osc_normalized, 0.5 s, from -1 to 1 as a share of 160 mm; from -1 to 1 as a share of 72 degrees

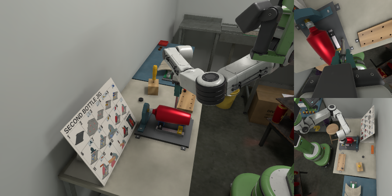R 708 -26 186, 0 0 -100, -19 -98 0, 21. Base. Camera 616 934 797, 22 -79 -57, -96 -29 4

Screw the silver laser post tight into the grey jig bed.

[0.000, 0.000, -0.001, 0.007, -0.001, -0.816, 1.00, 0.000, 0.000, 0.000]
